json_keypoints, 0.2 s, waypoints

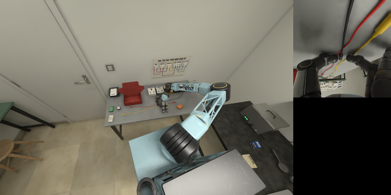R 563 -171 8, -18 49 -85, -98 -18 10, 21, tips 0 -23 157, 30 125 157, 0 21 161, -30 124 157. Camera 9 179 1027, 56 -20 -80, -34 -94 0
{"arm": {"points": [584.4, -230.6, 109.7, 583.0, -167.7, 5.4, 542.7, -175.2, 9.6], "thumb": [0.0, -23.0, 156.7], "index": [30.3, 124.6, 157.2], "middle": [0.0, 21.5, 160.6], "ring": [-30.3, 124.3, 157.3]}}

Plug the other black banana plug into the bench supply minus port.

{"arm": {"points": [583.3, -231.4, 110.8, 582.6, -168.5, 6.3, 540.3, -176.3, 10.8], "thumb": [0.0, -25.4, 158.4], "index": [30.3, 124.5, 157.3], "middle": [0.0, 22.5, 160.6], "ring": [-30.3, 124.3, 157.6]}}
